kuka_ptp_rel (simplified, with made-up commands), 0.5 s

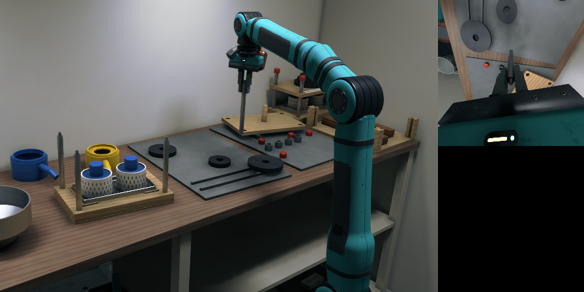R joints -6 3 80 0 96 57, 679 62 253, 0 0 -100, 78 63 0, 15. Base. Camera -971 903 749, 85 -39 -36, -40 -92 6

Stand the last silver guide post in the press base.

PTP_REL {A1 -11.17, A2 -0.63, A3 0.49, A4 -0.04, A5 0.14, A6 11.17}
GRIP(0.0)
